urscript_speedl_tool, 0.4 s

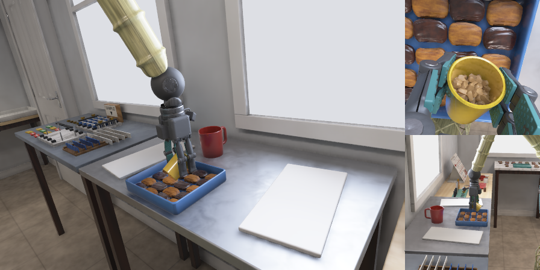R -100 305 665, 0 100 1, 59 1 -81, 54. Base. Camera 391, -4 32 95, 99 12 0

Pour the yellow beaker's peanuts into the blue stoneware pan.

speedl(in_tool([0.009, 0.003, 0.021, 0.00, -0.72, 0.01]), a=5)
rq_move(144)
set_base([0.000, 0.000, 0.000])
